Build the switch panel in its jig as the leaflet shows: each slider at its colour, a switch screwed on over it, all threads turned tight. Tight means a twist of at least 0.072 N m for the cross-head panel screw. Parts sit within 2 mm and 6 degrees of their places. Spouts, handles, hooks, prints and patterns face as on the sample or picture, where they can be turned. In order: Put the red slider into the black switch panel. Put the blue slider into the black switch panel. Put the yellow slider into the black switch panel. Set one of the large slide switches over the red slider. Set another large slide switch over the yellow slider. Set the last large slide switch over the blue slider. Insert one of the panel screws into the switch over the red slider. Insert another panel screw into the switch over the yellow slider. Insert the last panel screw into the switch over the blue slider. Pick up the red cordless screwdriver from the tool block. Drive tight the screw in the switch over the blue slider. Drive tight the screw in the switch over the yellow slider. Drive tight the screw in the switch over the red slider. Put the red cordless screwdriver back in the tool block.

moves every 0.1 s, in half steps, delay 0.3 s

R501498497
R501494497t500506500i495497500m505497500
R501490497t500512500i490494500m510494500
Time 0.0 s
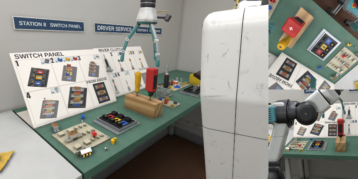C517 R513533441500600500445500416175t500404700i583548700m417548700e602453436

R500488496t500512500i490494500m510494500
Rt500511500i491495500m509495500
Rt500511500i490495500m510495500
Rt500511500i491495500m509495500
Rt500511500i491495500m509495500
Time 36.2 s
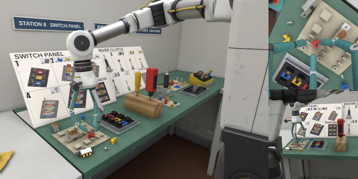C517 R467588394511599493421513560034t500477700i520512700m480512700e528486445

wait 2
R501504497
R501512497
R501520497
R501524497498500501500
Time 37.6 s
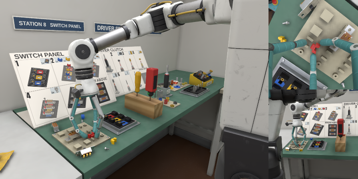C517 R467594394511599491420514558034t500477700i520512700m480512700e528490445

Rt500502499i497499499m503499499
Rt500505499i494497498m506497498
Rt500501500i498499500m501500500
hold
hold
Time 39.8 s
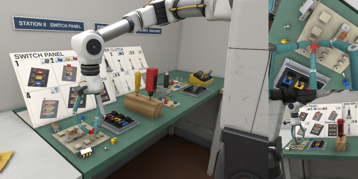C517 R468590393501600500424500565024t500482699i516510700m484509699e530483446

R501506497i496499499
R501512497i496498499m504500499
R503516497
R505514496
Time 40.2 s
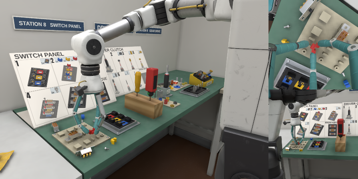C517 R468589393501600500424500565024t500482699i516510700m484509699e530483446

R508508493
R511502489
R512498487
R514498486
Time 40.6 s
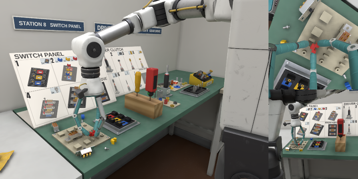C517 R468592393501600500424500565023t500482699i516508700m484509699e529484446

R514500486m504499499
R512502487
R512504487500502500500i495500498
R510504488
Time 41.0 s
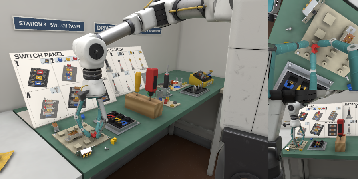C517 R470592391501600500424500565023t500482699i516509700m484510699e530485446

Ri495500499
hold
hold
Rm505499499
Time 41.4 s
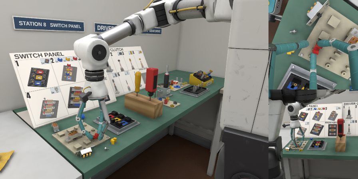C517 R472593389501600500425500566023t500482699i515509699m484509699e530485446

hold
hold
hold
hold
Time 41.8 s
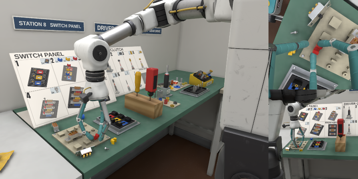C517 R472593389501600500425500566023t500482699i516509700m484509699e530485446

hold
hold
Rm505498499
hold
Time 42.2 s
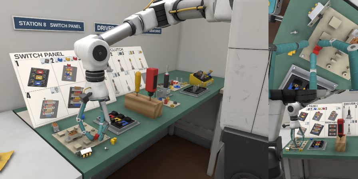C517 R472593389501600500425500566023t500482699i516509700m484509700e530485446

Rt500499500i496500499m505499499
Rt500494500i501503499m500502499
Ri502503499m499503499
Ri502503499m498503500
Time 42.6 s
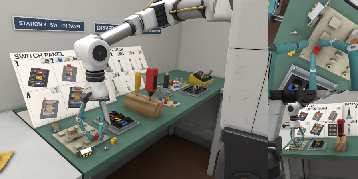C517 R472593389501600500425500566023t500482699i516509700m484508700e530485446

Rm498502500
Ri502500500m497501500
Ri502499501
hold
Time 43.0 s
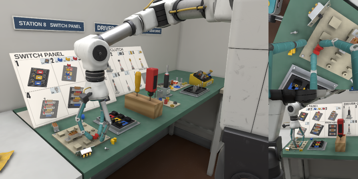C517 R472593389501600500425500566031t500477699i518512699m483511699e530485446

hold
R501488497
R501476497t500503500i498499500m501499500
R499462496506506498500t500505500i496498500m503498500
R497458497510514492500t500504500
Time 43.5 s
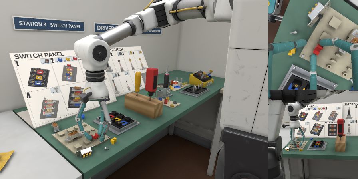C517 R472593389501600500425500566034t500477699i520512699m480512699e530485446

R492468495522528483500i497498499
R486482492532542477500t500504499i495497498m505497499
R484494491542552476500t500501500i499499500m500499500
R482498492545554477500t500499500i502501501m500500501
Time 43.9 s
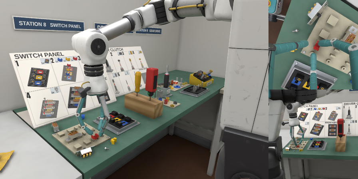C517 R472588389503600503428500569026t500481699i516510699m483510699e529482445

R485500493544548481500
R487500494539540485500
R492504496529528491500
R497508497518516496500
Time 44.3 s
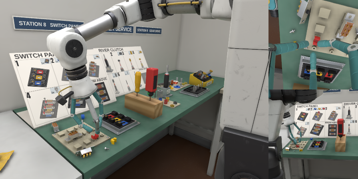C517 R470587390520595523450490586024t500482699i516509699m484510699e513480434

hold
R502504499504502500500
hold
hold
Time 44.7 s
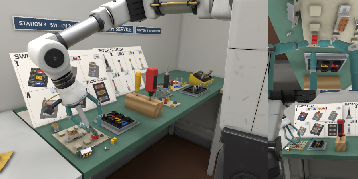C517 R470587390530589533463478591025t500481699i516509699m484510700e503482424

hold
R499502498500502500500
R497506499500506500500
R497512499
R497516499500506500500
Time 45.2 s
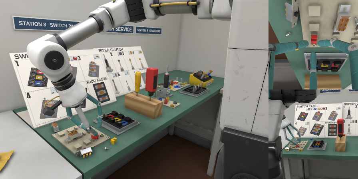C517 R470588390530589534464477590025t500481699i516509699m484510700e503482423

R497520499500504500500
R499522498e496512495
hold
hold
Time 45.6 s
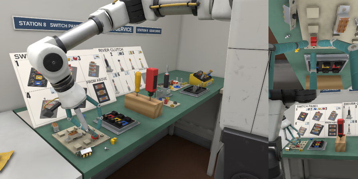C517 R469590390531589533467477591025t500481699i516509699m484510700e502484423

hold
hold
Rt500502500i498499500m503498500
Rt500504500i496498500m504497500
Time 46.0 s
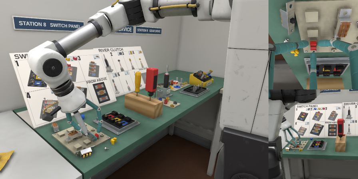C517 R469593390531589533468477592025t500481699i516509699m484510700e502485422

Rt500504500
Ri497498499m504497499
Rt500503499i496498499m505497498
Rt500501500i498499500m502499500
Rt500502499i497498499m502499499
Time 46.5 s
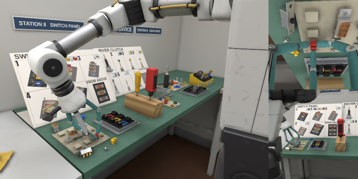C517 R469593390531589533468477592017t500485699i513508699m488507700e502485422

Ri497497499m502499500
Rt500503499
hold
R501500497
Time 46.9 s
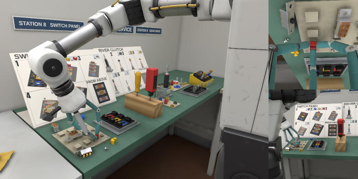C517 R469593390531589533468477592012t500486699i511507699m491505698e502485422

Rt500502500
hold
R501494497
R501484497
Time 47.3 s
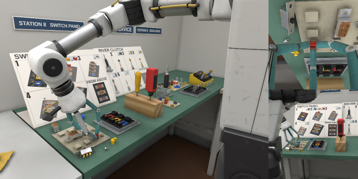C517 R469593390531589533468477592012t500486699i511507699m492505699e502485422

R502468499t500501500i499497500m500500499
R501452502m499501500
R502448512t500501500i500498500
R507454530t500501500m499501501
